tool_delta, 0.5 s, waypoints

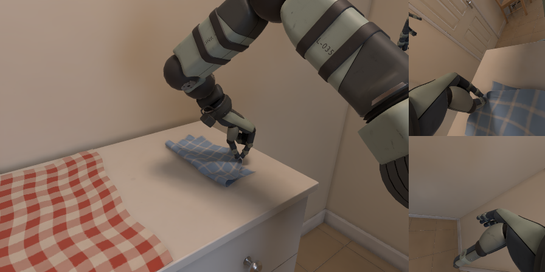R 490 107 719, 0 100 0, 15 0 99, 81, tips 13 -10 103, 18 89 104, 3 90 105, -11 90 102. L 86 335 614, 0 100 0, -98 0 -20, 0, tips 13 -33 104, 14 -44 105, 6 -38 52, -9 -36 47. Camera 1317, 0 42 91, 100 -1 0

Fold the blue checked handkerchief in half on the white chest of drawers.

R500500500500500500500 L513505502500500507501t501491497i501509496m500500500r500501500
